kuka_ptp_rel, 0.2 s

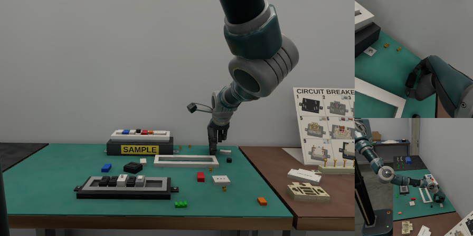R joints 35 32 -38 50 42 -36 8, 651 -321 18, 0 0 -100, 100 -3 0, 32, tips 15 14 124, 15 79 125, 6 44 74, -10 40 66, -22 39 59. Torso joints 875. Base. Camera -224 -176 309, 98 -1 -19, -1 -100 2

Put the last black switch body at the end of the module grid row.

PTP_REL {A1 -0.02, A2 0.01, A3 0.01, A4 0.05, A5 -0.05, A6 -0.02, A7 0.05}
GRIP(25.2)
SET_thumb({thumb_x 0.0, thumb_y 2.0, thumb_z 0.0})
SET_index({index_x -1.0, index_y -1.9, index_z 0.0})
